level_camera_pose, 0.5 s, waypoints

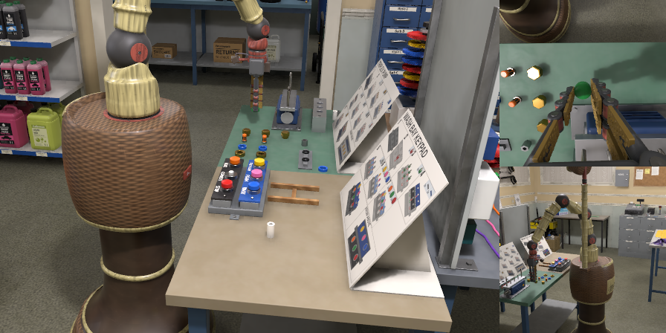R 35 593 1767, 0 100 1, 8 -1 100, 28. Base. Camera 1498, 1 43 90, 100 -2 0
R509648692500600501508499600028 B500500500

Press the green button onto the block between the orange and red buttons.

R502644643500600500508500600001
